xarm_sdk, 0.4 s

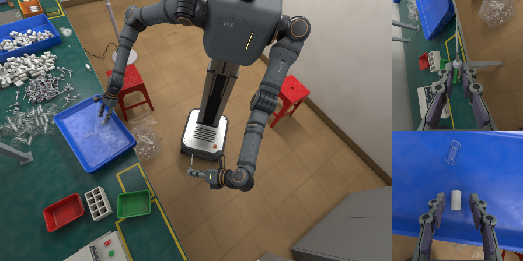R 400 -608 100, 56 -31 -77, -49 -87 0, 42. L 631 -37 268, -7 -76 -65, -36 63 -69, 14. Camera 826 -48 1038, -46 -2 -89, -23 97 9
right.set_servo_cartesian([400.3, -608.0, 100.1, 180.0, -39.6, -29.4])
right.set_gripper_position(337)
left.set_servo_cartesian([630.9, -37.3, 267.7, -133.2, -18.4, -169.1])
left.set_gripper_position(111)

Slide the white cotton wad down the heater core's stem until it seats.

right.set_servo_cartesian([401.4, -606.3, 75.6, 180.0, -39.5, -29.3])
left.set_servo_cartesian([631.0, -37.2, 267.5, -133.1, -18.4, -169.1])
left.set_gripper_position(67)
